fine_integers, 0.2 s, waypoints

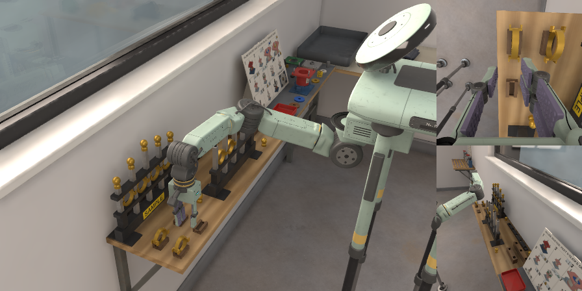R 583 483 122, -1 -1 -100, 100 4 -1, 33. Base. Camera -7 1386 1096, 39 -74 -55, -88 -47 0
58324,48267,12238,-21800,-22598,191,3339,0,0,0

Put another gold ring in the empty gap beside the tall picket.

59094,50846,10891,-21747,-22725,-60,3339,4,-19,0
